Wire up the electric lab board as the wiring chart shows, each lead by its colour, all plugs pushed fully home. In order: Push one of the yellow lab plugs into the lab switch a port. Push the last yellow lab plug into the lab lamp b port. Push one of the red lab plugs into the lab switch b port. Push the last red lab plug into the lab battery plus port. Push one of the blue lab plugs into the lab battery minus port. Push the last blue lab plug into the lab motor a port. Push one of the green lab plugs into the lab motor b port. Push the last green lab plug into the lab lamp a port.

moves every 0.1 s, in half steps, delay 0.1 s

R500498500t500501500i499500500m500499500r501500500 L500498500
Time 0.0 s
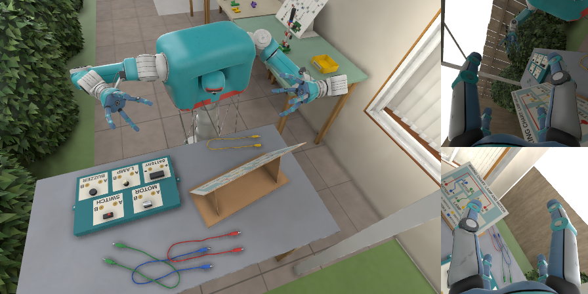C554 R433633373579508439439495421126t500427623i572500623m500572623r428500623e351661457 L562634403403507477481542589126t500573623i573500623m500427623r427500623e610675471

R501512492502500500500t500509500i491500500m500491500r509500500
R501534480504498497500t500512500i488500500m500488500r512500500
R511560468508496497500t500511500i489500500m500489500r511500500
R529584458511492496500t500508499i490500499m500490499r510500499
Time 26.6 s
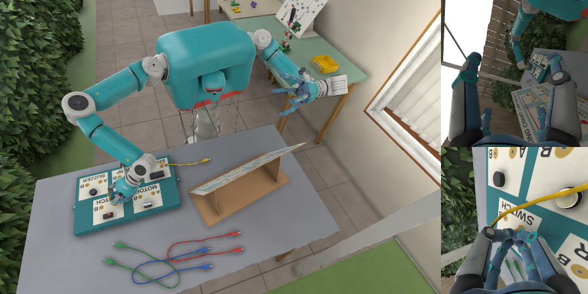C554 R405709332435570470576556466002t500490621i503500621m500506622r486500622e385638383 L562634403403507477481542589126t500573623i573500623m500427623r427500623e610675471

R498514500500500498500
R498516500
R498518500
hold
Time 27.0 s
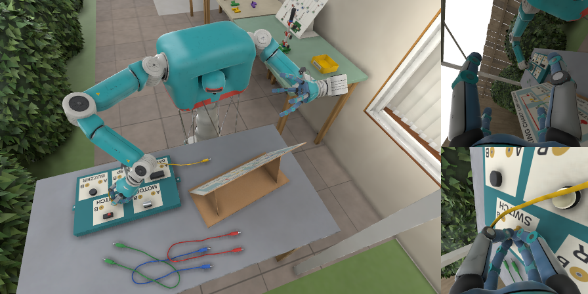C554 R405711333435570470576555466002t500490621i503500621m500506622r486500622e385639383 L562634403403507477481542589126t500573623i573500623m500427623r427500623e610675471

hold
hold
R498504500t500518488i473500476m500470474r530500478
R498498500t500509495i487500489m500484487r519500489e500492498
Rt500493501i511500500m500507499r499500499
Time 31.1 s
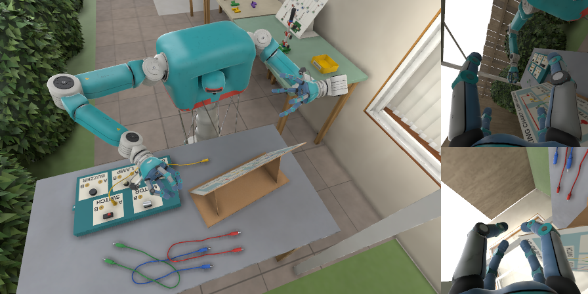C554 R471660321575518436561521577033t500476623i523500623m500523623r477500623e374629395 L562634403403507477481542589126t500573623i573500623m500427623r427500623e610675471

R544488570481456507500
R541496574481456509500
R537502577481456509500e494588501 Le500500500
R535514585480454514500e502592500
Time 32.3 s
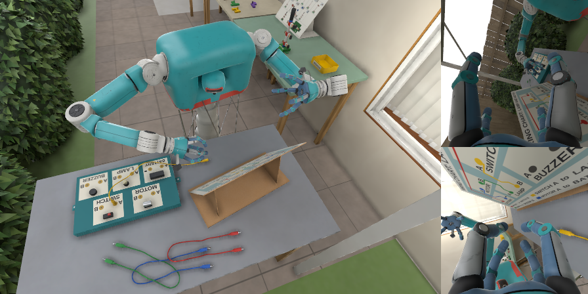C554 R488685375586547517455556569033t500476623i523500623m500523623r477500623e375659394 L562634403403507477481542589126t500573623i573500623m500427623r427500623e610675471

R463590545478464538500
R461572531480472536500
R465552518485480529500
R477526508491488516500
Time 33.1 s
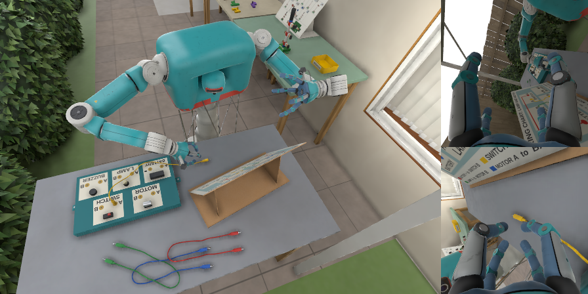C554 R479706384561574527423547543033t500476623i523500623m500523623r477500623e377657391 L562634403403507477481542589126t500573623i573500623m500427623r427500623e610675471

hold
R500496502
hold
R500498502
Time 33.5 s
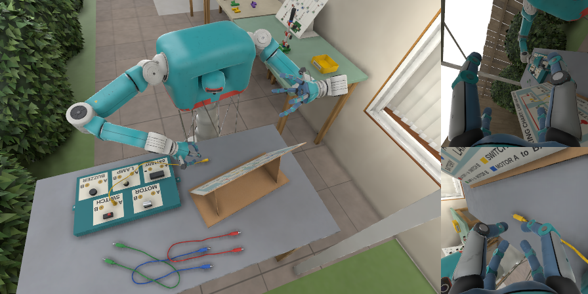C554 R479706384561574527423547543033t500476623i523500623m500523623r477500623e377657391 L562634403403507477481542589126t500573623i573500623m500427623r427500623e610675471

R500498502
hold
hold
R518516511500504500500
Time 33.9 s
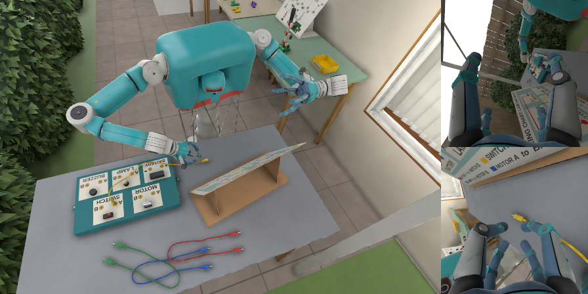C554 R479706385561574527423547543033t500476623i523500623m500523623r477500623e377658391 L562634403403507477481542589126t500573623i573500623m500427623r427500623e610675471

R538536522500508502500
R542544521500508500500
R535540516500508500500
R522534510
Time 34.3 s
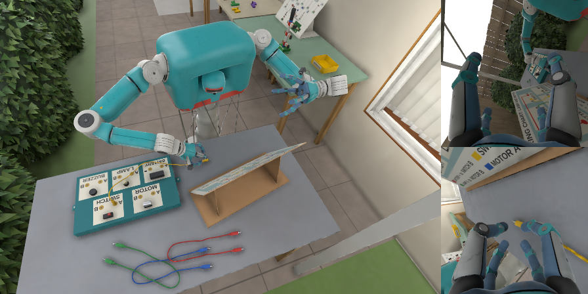C554 R487715388562575524425547548033t500476623i523500623m500523623r477500623e383666389 L562634403403507477481542589126t500573623i573500623m500427623r427500623e610675471

R511526504500504500500
R502518502
R500510502
hold
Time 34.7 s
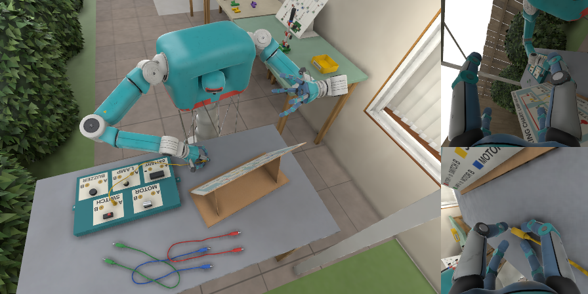C554 R489719389563574523426547549033t500476623i523500623m500523623r477500623e384670389 L562634403403507477481542589126t500573623i573500623m500427623r427500623e610675471

R498502502
Ri501500501m500501501
hold
Rt500505500i498500501m500498501r504500500
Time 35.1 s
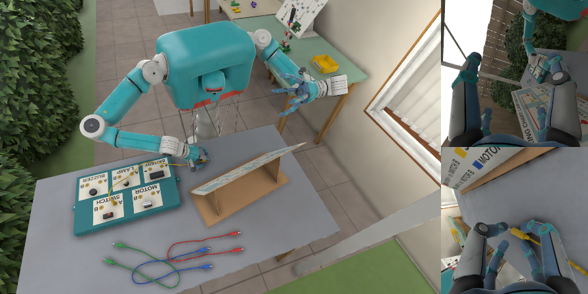C554 R489720389563574523426547549032t500476623i522500622m500522623r477500623e384670389 L562634403403507477481542589126t500573623i573500623m500427623r427500623e610675471

R498504502i496500501m500496501r505500500
Rt500505500
R499504504t500505500i496500500m500496500r505500500
R499504504t500505500i495500500m500495500r505500500
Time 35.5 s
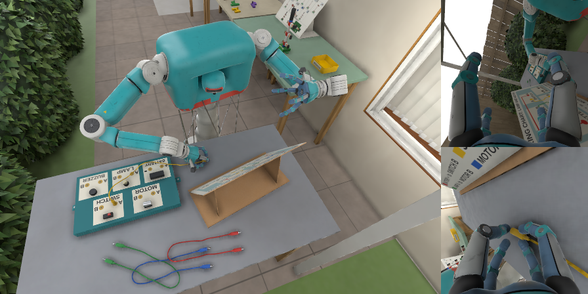C554 R488720389563575523426547549022t500482623i518500623m500517623r481500623e384670389 L562634403403507477481542589126t500573623i573500623m500427623r427500623e610675471

Rt500505500i498500500m500498500r505500500
R498502502t500505500i501500501m500501501r505500500
R498504502t500505500i502500500m500502500r505500500
Rt500505500r505500500
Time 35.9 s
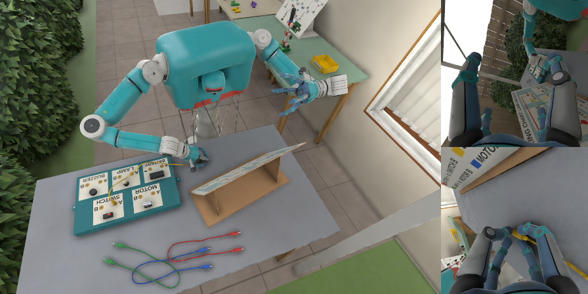C554 R488720389563575523426547549014t500487623i516500623m500515623r486500623e384670389 L562634403403507477481542589126t500573623i573500623m500427623r427500623e610675471

R498506502t500505500r505500500
Rt500505500r506500500
Rt500506500r506500500
R498506502r506500500
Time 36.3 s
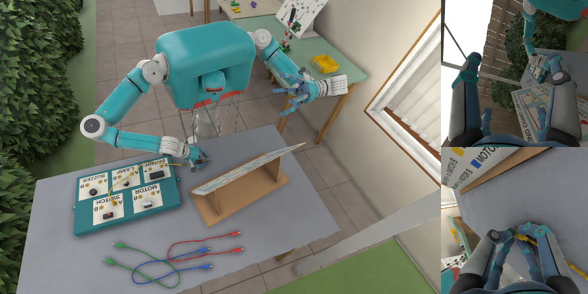C554 R488720389563574523426547549009t500493624i516500622m500515622r491500624e384670389 L562634403403507477481542589126t500573623i573500623m500427623r427500623e610675471

Rt500505496i495500498m500495498r508500495
Rt500515489i481500490m500481490r522500484
Rt500523481i470500479m500470479r532500471
R498502502t500525480i468500476m500468476r533500469
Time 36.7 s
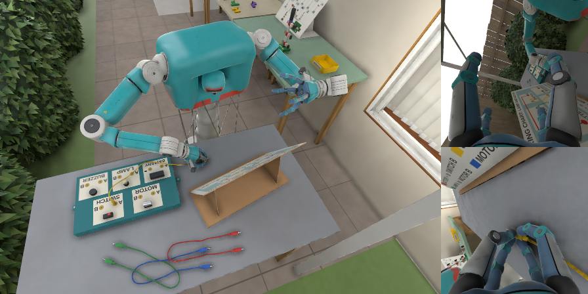C554 R489721389563574523426547549005t500495623i514500621m500514621r493500623e384670389 L562634403403507477481542589126t500573623i573500623m500427623r427500623e610675471

R496490503
R496472501i470500477
R492448499498498502500t500519485i473500480m500473480r530500474
R481432495497498505500t500515490i479500487m500478486r525500481
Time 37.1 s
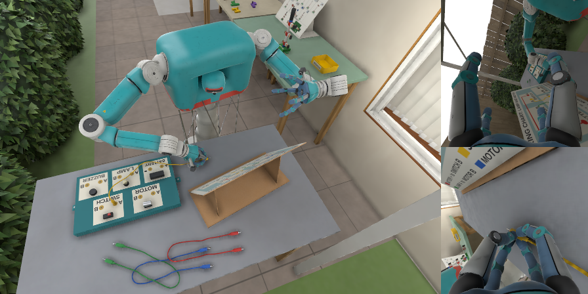C554 R488717389562575523426547549002t500498621i513500621m500513621r494500622e384669389 L562634403403507477481542589126t500573623i573500623m500427623r427500623e610675471

R461418488491494516500
R442412481483488529500
R429418478478486538500t500516488i477500485m500476484r527500479
R419432475477488544500t500518486i474500481m500474481r529500475
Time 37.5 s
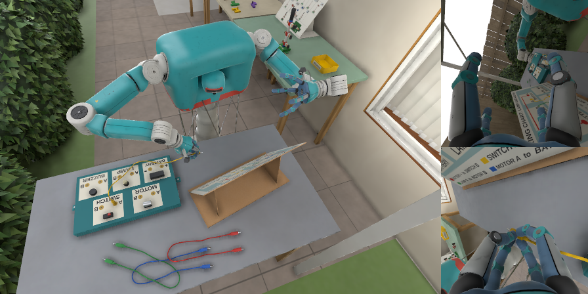C554 R478700386549585519417539540002t500497621i513500621m500513621r494500623e381654387 L562634403403507477481542589126t500573623i573500623m500427623r427500623e610675471

R412444472477488546500t500520483i472500478m500471477r532500471
R410454471475490547500t500521483i471500477m500470476r533500470
R408464471474492549500
R406474469474492549500
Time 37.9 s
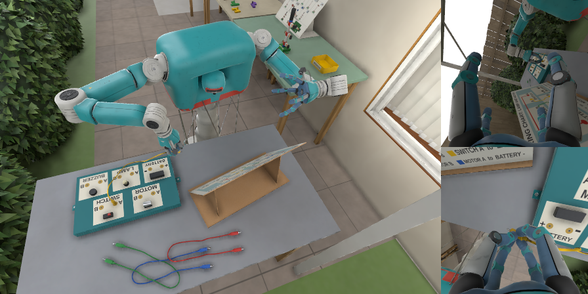C554 R459689379516599505405514528001t500498621i512500621m500513621r494500623e379639388 L562634403403507477481542589126t500573623i573500623m500427623r427500623e610675471

R404482470476494549500
R404488470474498551500
R404496470474500551500
R403506468474500549500
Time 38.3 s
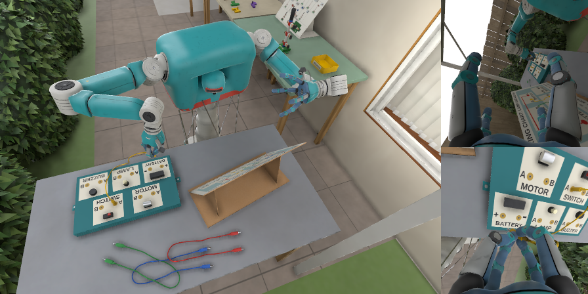C554 R437686372479597486405483525001t500498621i512500621m500513621r494500623e377632391 L562634403403507477481542589126t500573623i573500623m500427623r427500623e610675471

R401518468474502547500
R404528472473504545500
R410546473476504541500
R421562475481504534500
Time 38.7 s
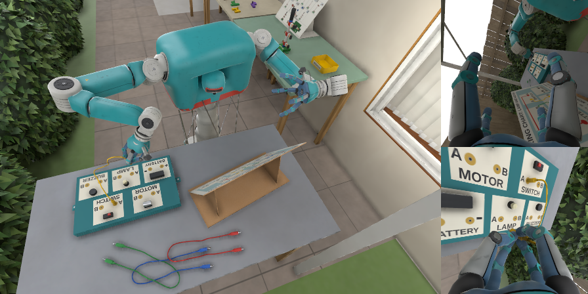C554 R415691365448580470416457533001t500498621i512500621m500513621r494500623e374631394 L562634403403507477481542589126t500573623i573500623m500427623r427500623e610675471

R444562483489502518500i471501477
R470550491i471501477
R488526498i471501477
R498508500500500500500t500515488i477501484m499476483r527500478
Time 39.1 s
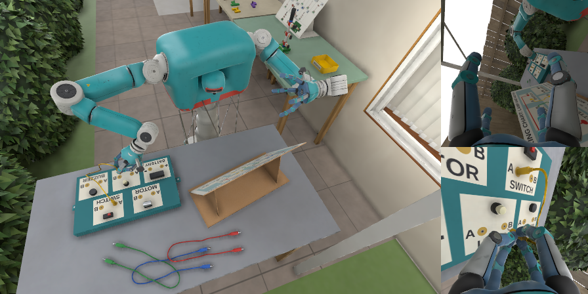C554 R405703361439571466422450537001t500498621i512500621m500513621r494500623e372637395 L562634403403507477481542589126t500573623i573500623m500427623r427500623e610675471

Rt500514490i479501487m499478486r525500481
Ri479501486m499478485
R498498502498500500500i479501486m499478485
R493508505497500505500i479501486m499478485
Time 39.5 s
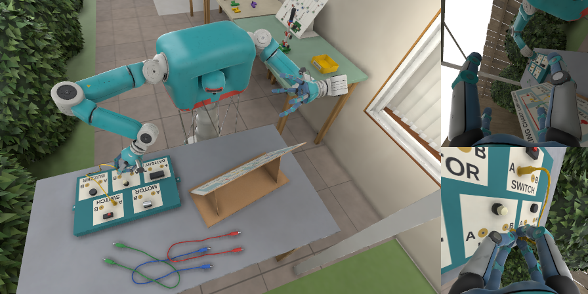C554 R405703361438571466422450537001t500498621i513500621m500513621r494500623e372637395 L562634403403507477481542589126t500573623i573500623m500427623r427500623e610675471

R489518508495500509500i479501486m499478485
R487520506495500507500i479501486m499478485
R489514504495500505500i479501486m499478485
R490510502i479501486m499478485
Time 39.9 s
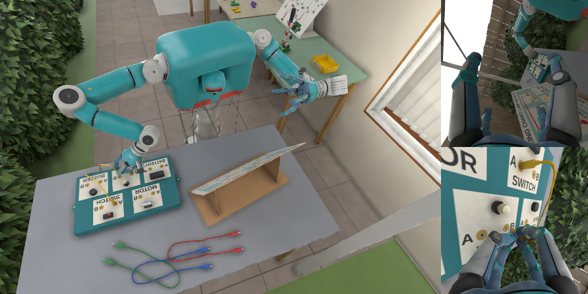C554 R402707362435567464424447539001t500498621i513500621m500513621r494500623e372640395 L562634403403507477481542589126t500573623i573500623m500427623r427500623e610675471

R494506501i479501486m499478485
R496504501500500502500i479501486m499478485
R496502503i479501486m499478485
R498502502500500500500i479501486m499478485
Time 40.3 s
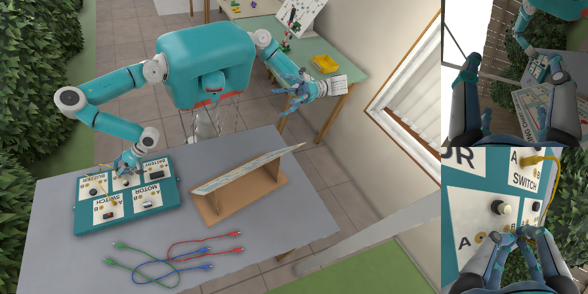C554 R401709362434566463425447539001t500498621i513500621m500513621r494500623e372642395 L562634403403507477481542589126t500573623i573500623m500427623r427500623e610675471

R498504502i479501486m499478485
R500506500i479501486m499478485
R498506500t500515489i478501485m499476484r527500479
Rt500517487i475501482m499473481r530500475
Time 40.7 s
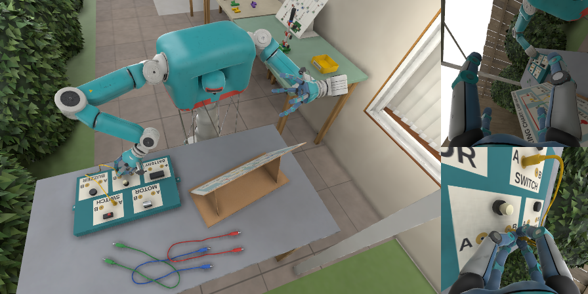C554 R401710362434566463425447539001t500498621i513500621m500513621r494500623e372643394 L562634403403507477481542589126t500573623i573500623m500427623r427500623e610675471

Rt500519484i472501478m499470477r532500471
Rt500520484i471501477m499469476r533500470
Ri471501477m499469476
Ri471501477m499469476
R498506502499500496500i471501477m499469476
R496510503499500492500i471501477m499469476
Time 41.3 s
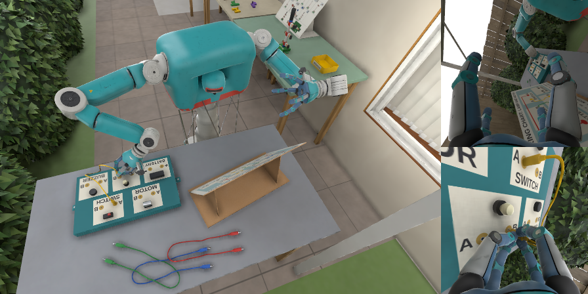C554 R401710362434566463425447539001t500498621i512500621m500513621r494500623e372643394 L562634403403507477481542589126t500573623i573500623m500427623r427500623e610675471

R496514501i471502477m499469476
R498516502499500496500t500520484i471502477m499469476
R498518502i471502477m499469476
R498520502i471502478m498469476
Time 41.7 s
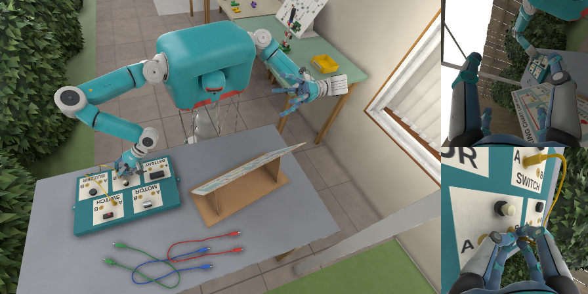C554 R401711362436567462423450540001t500499620i512500621m500513621r494500623e372642395 L562634403403507477481542589126t500573623i573500623m500427623r427500623e610675471

Ri471500477
hold
hold
R495514505499500492500
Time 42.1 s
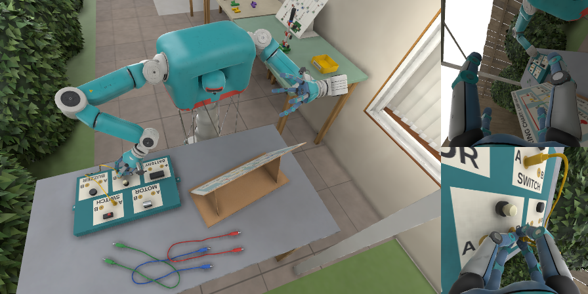C554 R401712362436566461423450541001t500500620i512500621m500514622r494500623e372643395 L562634403403507477481542589126t500573623i573500623m500427623r427500623e610675471

R493514507496500489500
R490514504502500488500
R492512499510500490500
R495512495514500498500
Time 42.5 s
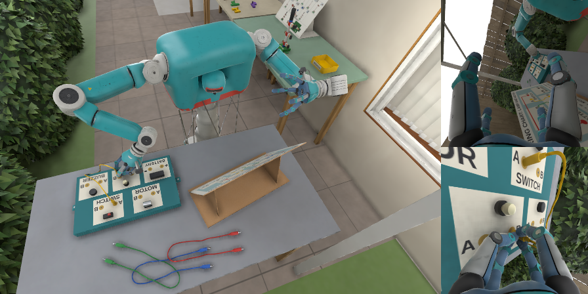C554 R401712363440569460421455542001t500500620i512500621m500514622r494500623e370640397 L562634403403506477481542589126t500573623i573500623m500427623r427500623e610675471

R499508494513500506500
R503510495508500509500
R506510499500500510500
R507512503493498505500
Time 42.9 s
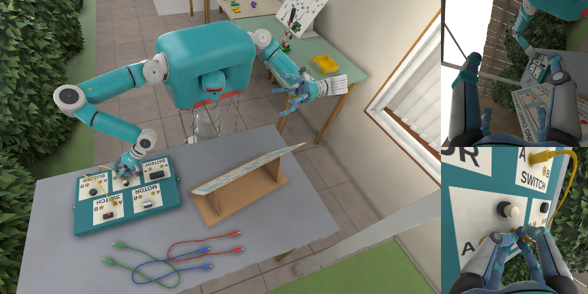C554 R401713362438570465422450539001t500500620i512500621m500514622r494500623e372642395 L562634403403507477481542589126t500573623i573500623m500427623r427500623e610675471

R505510507490498500500
R499510508495498493500
R495508505500498488500
R496508503505500493500
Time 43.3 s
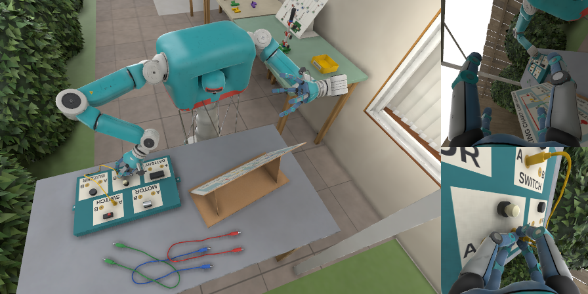C554 R401713362436566460423451542001t500500620i512500621m500514622r494500623e372644395 L562634403403507477481542589126t500573623i573500623m500427623r427500623e610675471

R498510500508500499500
R500510500
hold
hold
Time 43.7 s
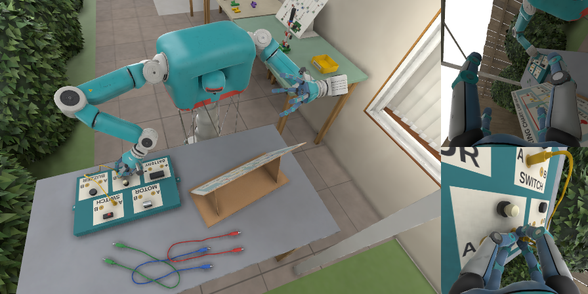C554 R401713362438568462422452541001t500500620i512500621m500514622r494500623e371642395 L562634403403507477481542589126t500573623i573500623m500427623r427500623e610675471

R500504500t500515487i473500480m500471479r530500474
R500498500t500505495i483500490m500481489r517500487
Rt500486502i503500500m500501499r493500498
Rt500483503i510500502m500508502r485500501
Rt500483503i511500502m500509502r486500501
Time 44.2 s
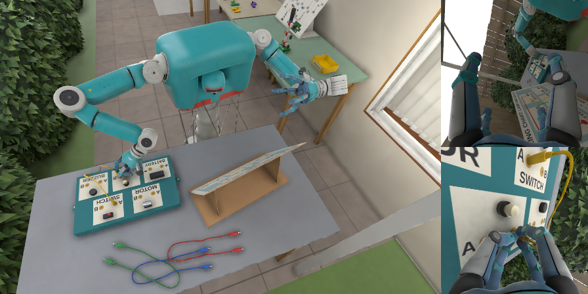C554 R401713362438569462422452540003t500497620i512500621m500514622r492500622e371642396 L562634403403507477481542589126t500573623i573500623m500427623r427500623e610675471

R498498500t500488502i511500502m500508502
Rt500491502i505500501r488500503
Rt500492502i501500500m500501500r488500503
Rt500492503i498500500m500499500r488500503
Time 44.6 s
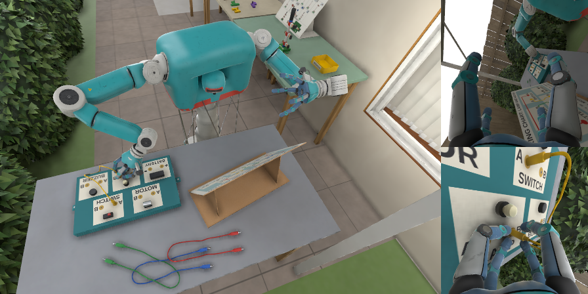C554 R401712362438569462422452540026t500483621i523500623m500523624r485500621e371641396 L562634403403507477481542589126t500573623i573500623m500427623r427500623e610675471

R501502504t500490503i499500500m500500499r486500503
R505496505t500489503r485500503
R510488509t500489502i501500500r484500503
R516474511t500491502
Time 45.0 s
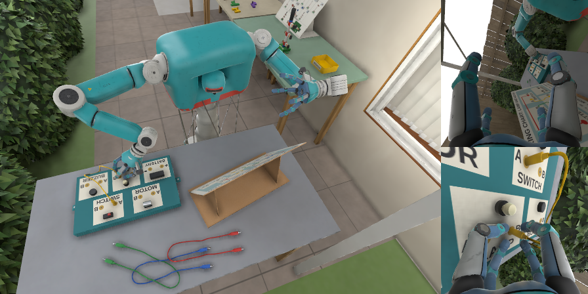C554 R402711363438569462422452540034t500475624i522500623m500523623r476500623e371641396 L562634403403507477481542589126t500573623i573500623m500427623r427500623e610675471

R518456513r490500502
R516434509t500503500r502500500
R509422507t500506499r507500499
R498422502r509500499
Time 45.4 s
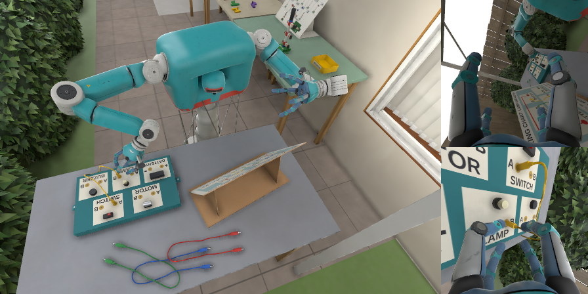C554 R405701365439569462422452540038t500472624i523500623m500523623r469500624e372637396 L562634403403507477481542589126t500573623i573500623m500427623r427500623e610675471

R491432497
R493458497
R498484500
hold
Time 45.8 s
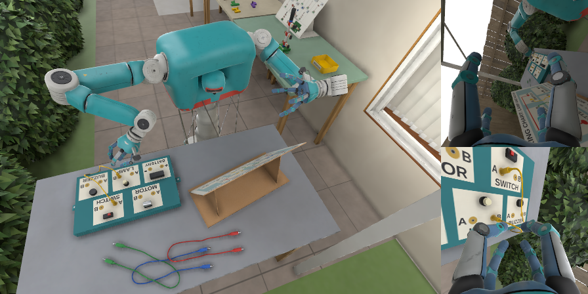C554 R404689364439569462422452540033t500476624i523500623m500523623r476500624e370628399 L562634403403507477481542589126t500573623i573500623m500427623r427500623e610675471

hold
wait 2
R498500500
hold
hold
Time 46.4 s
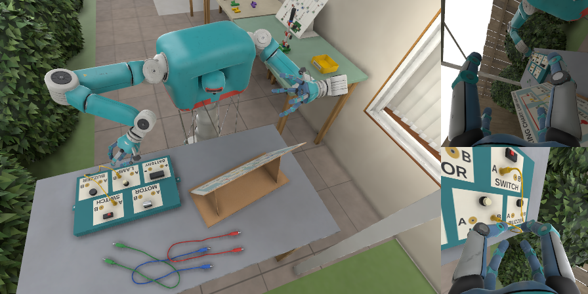C554 R404690364438569462422452540033t500476623i523500623m500523623r477500623e370628399 L562634403403507477481542589126t500573623i573500623m500427623r427500623e610675471

hold
R498474500
R498450502
R500438502500500500500
R500444502
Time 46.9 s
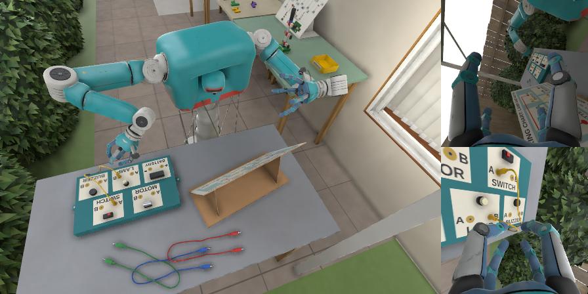C554 R404685364438569462422452540033t500476623i523500623m500523623r477500623e370625401 L562634403403507477481542589126t500573623i573500623m500427623r427500623e610675471

R500464500
hold
hold
hold
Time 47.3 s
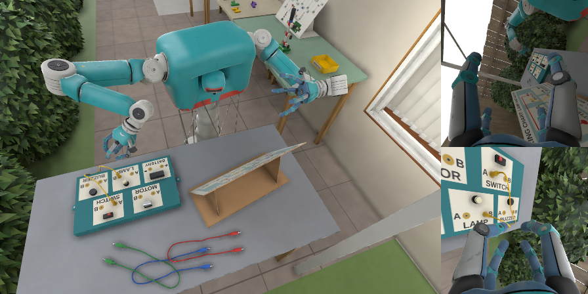C554 R404677364439569462422452540033t500476623i523500623m500523623r477500623e370621403 L562634403403507477481542589126t500573623i573500623m500427623r427500623e610675471

R498498502 B501500504
B504500517
B509500535
R504498499 L502498502 B513501551
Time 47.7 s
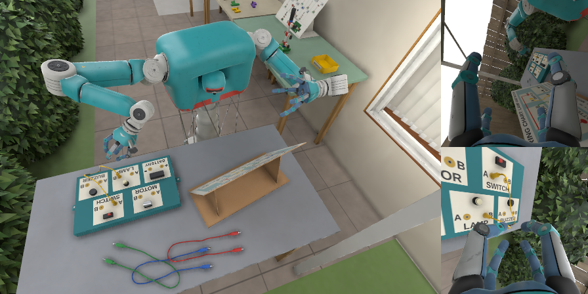C554 R406677362439569461421452539033t500476623i523500623m500523623r477500623e371621401 L563634403403507475480542589126t500573623i573500623m500427623r427500623e611675473

R506498497 B515502561
L502498502 B516504564
B516506557
B514508542
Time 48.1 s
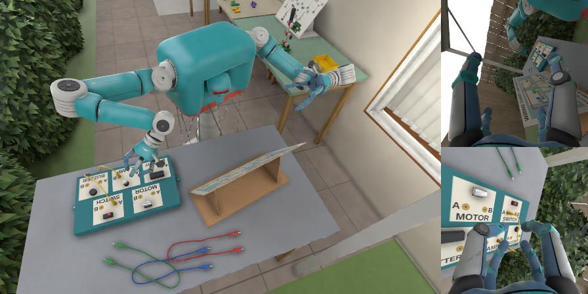C554 R433677344447569451415452524033t500476623i523500623m500523623r477500623e392621375 L580633413410507458464542583126t500573623i573500623m500427623r427500623e614675490

L498498498 B510510525
B506511509
R492496503 L492496501
R494496503
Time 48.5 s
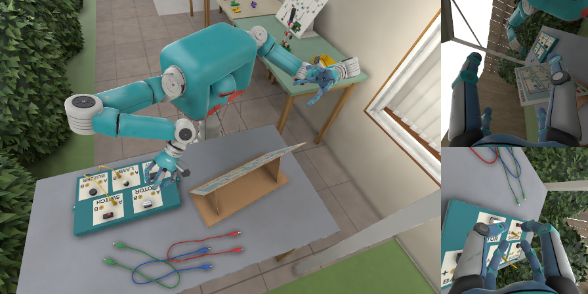C554 R450677334452569446414452515033t500476623i523500623m500523623r477500623e405621362 L589634418414507449456542579126t500573623i573500623m500427623r427500623e615675498

hold
hold
R500512498505514491500 B500500500
R499528494508530478500
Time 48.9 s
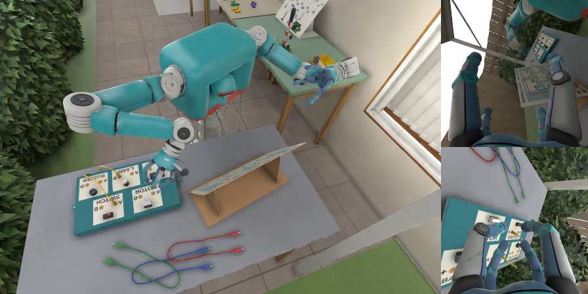C554 R449677335452569446414452515033t500476623i523500623m500523623r477500623e405621362 L589634418414507449456542580126t500573623i573500623m500427623r427500623e615675498

R494544489511550468500
R495556483514566463500
R495560483516574463500
R493554485514578465500
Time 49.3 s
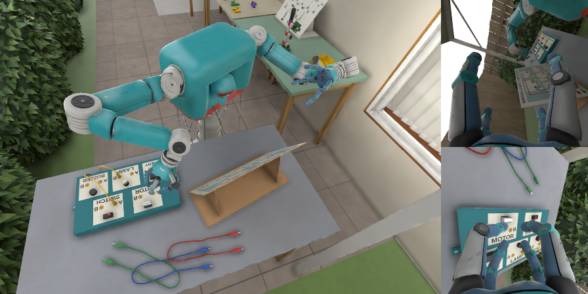C554 R448687333453583469415468543033t500476623i523500623m500523623r477500623e404622362 L588634418414507449456542580126t500573623i573500623m500427623r427500623e615675498

R497548484515580469500
R505542483513582471500
R513528482514586477500
R521512480515586481500
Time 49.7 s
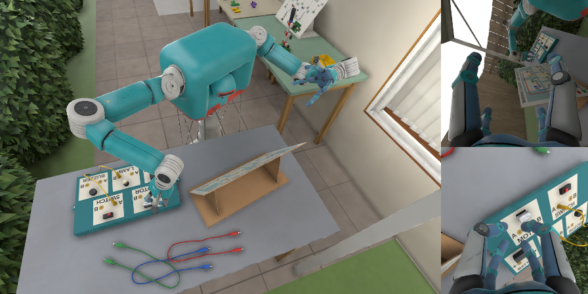C554 R449699330469595508455478586033t500476623i523500623m500523623r477500623e406627359 L589634417414507449456542580126t500573623i573500623m500427623r427500623e615675498

R533500478516588485500
R545492476516588487500
R555488475517588491500
R562488473517588495500
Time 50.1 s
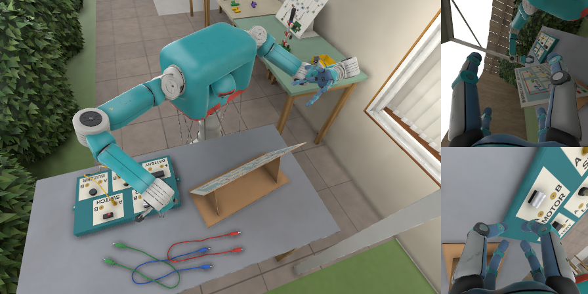C554 R456700326490595531507470595033t500476623i523500623m500523623r477500623e409633356 L589634418414507449456542580126t500573623i573500623m500427623r427500623e615675498

R572492470518586497500
R579498466518584499500
R583506464520584499500
R585512461520582499500
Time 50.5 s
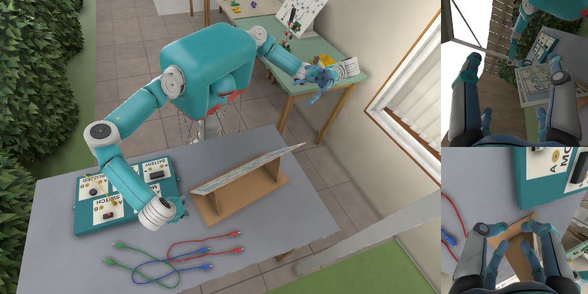C554 R475699318519589542565457562033t500476623i523500623m500523623r477500623e418643350 L589634418414507449456542580126t500573623i573500623m500427623r427500623e615675498

R586516457520580501500
R585520453520578501500
R583522449520576499500
R580520444522576496500
